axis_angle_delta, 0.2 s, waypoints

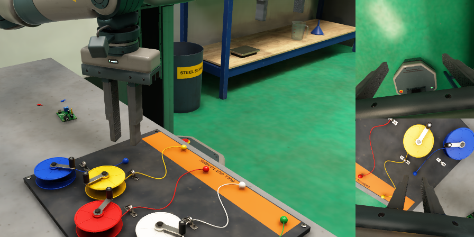R 624 -535 59, 0 0 -100, -87 -50 0, 30. L 597 -81 224, 0 0 -100, 0 -100 0, 128. Camera 1189 -863 426, -69 56 -46, 62 78 0

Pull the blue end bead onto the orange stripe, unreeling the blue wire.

right position: 0.4 -0.3 -2.0; rotation: -0.03 -0.04 -1.00 8.6; gripper: 2.6
left position: 0.0 0.0 0.0; rotation: -0.73 -0.69 0.01 0.1
